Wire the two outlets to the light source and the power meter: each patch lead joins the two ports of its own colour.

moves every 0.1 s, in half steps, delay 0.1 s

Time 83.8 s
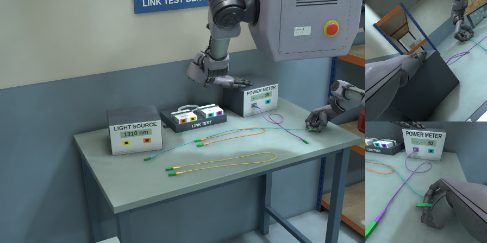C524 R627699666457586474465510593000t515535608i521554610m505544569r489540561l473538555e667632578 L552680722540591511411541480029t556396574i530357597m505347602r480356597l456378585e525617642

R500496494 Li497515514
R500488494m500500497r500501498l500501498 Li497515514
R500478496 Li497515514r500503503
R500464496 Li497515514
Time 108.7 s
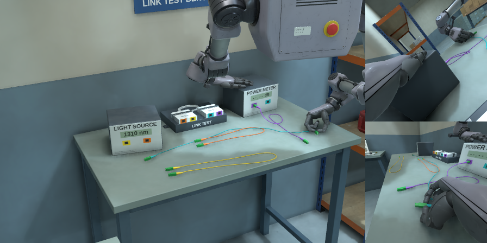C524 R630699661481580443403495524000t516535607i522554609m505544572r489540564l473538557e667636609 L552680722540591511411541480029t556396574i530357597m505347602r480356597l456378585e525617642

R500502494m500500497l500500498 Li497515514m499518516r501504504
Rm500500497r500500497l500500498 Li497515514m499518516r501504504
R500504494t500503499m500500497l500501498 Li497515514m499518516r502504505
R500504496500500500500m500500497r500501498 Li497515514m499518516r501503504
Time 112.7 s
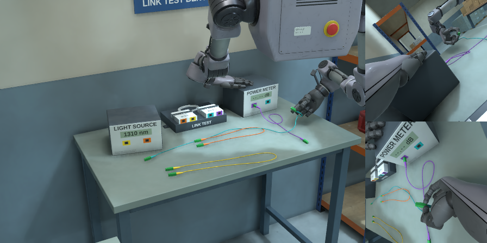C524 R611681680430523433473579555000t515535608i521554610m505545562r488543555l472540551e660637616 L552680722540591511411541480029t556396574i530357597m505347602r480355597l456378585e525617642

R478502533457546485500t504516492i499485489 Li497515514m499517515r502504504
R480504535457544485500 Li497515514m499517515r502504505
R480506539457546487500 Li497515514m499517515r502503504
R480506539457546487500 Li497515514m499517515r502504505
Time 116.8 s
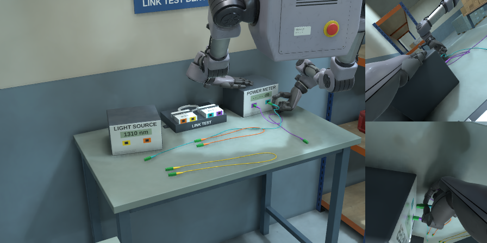C524 R594687715401513496513598484000t513536609i521553611m505545562r488543555l472540551e640633639 L552680722540591510411541480030t556396574i530356596m505346601r480355596l456378585e525617642

R502504496 Li496516515m499519517
Li496516515m499519517
Li496516515m499519517
Li496517515m499519517
Li496517515m499519517
R498500496500504498500 Li496517515m499519517
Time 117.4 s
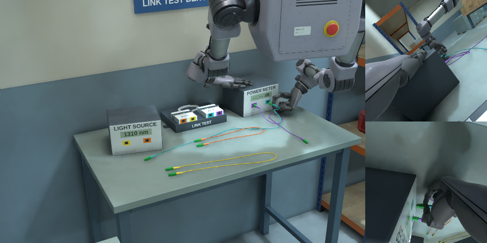C524 R594687715401513496513598484000t513536609i521553611m505545562r488543555l472540551e640633639 L552680722540591511411541480030t556396574i530357597m505346602r480355597l456378585e525617642

R498500496498508498500 Li496516515m499519517r500502503
R498502498498510500500 Li496516515m499519517
R500502500498512500500 Li496516515m499519517r500501502
R498500500498512498500 Li496517515m499520517
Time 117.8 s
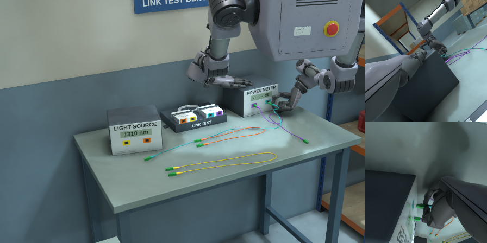C524 R594687715401513502513598483000t513536609i521553611m505545562r488543555l472540551e640634637 L552680722540591511411541480030t556396574i530357597m505346602r480355597l456378585e525617642

R498500498498512498500 Li496516515m499520517r500502502
R498500498498510500500 Li496517515m499519517r500503503
R498502496498508500500 Li496516514m499519516r500501501
Li496516514m499519516
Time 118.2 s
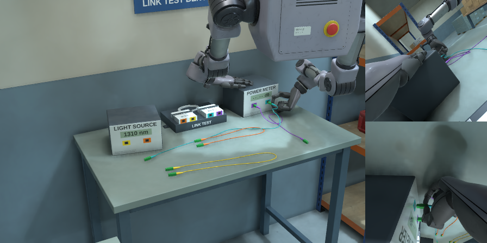C524 R593687716402514510512597480000t513536609i521553611m505545562r488543555l472540551e640635634 L552680722540591511411541480029t556396574i530357598m505347602r480356599l456378585e525617642

R500502496 Li496516514m499518516r500501500
Li496516513m499518515r500501500
Li496515513m499518515r500501499
Li496515513m499518515
R500504496 Li496516514m499518516r500500498
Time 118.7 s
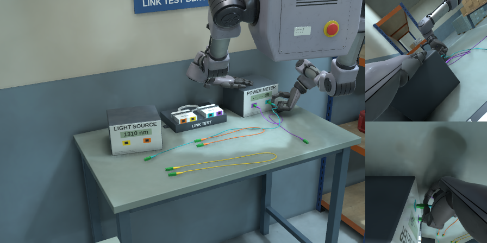C524 R593687716402515511512597480000t513536609i521553611m505545562r488543555l472540551e640635634 L552680722540591511411541480029t556396574i530357597m505347602r480355598l456378585e525617642

R500504498 Li496516514m499519516r500502500
R498502500 Li496516515m499519517
R498502502 Li496516515m499519517
R496502502 Li496516515m499519517r500501500
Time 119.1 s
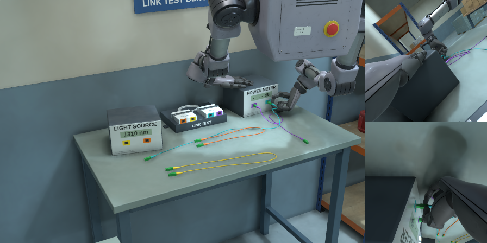C524 R593687717402515511512597480000t513536609i521553611m505545562r488543555l472540551e639635634 L552680722540591510411541480029t556396574i530357597m505347602r480356596l456378585e525617642

R496502504 Li496516515m499519517r500501502
Rt503510495i499489493 Li496516515m499519517
Rt504512494i499488492 Li496517515m499519517
Rt505514493i499486491 Li496517515m499519517r500502503
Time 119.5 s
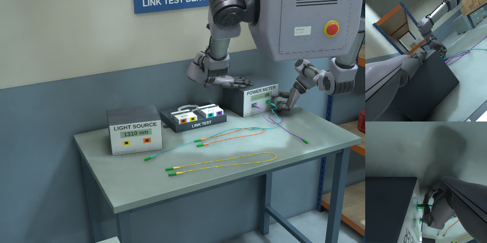C524 R593687718402515511512597480000t513536608i521553610m505545562r488543555l472540551e639635636 L552680722540591510411541480030t556396574i530356597m505346601r480356596l456378585e525616642

Rt505515492i499485490 Li496517515m499519517
R496500500t506518491i499483488 Li496517515m499519517
R496498500t506520488i499481485 Li496516515m499519517r501503504
R494496502t506521488 Li496516515m499519517
R492494505 Li496516515m499519517r500502503
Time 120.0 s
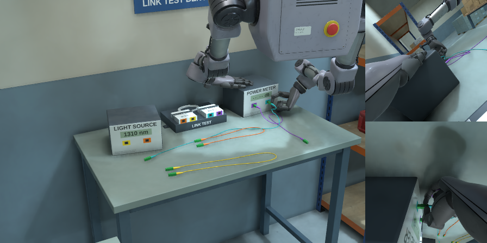C524 R593687718402515511512597480000t513536608i521553610m505545562r488543555l472540551e639635636 L552680722540591511411541480029t556396574i530357597m505347602r480356597l456378585e525617642

R492496505 Li496516515m499519517r501502504
Li496516514m499519517
R494496504 Li496516514m499519517r500502503
Li496516514m499519517r501505505
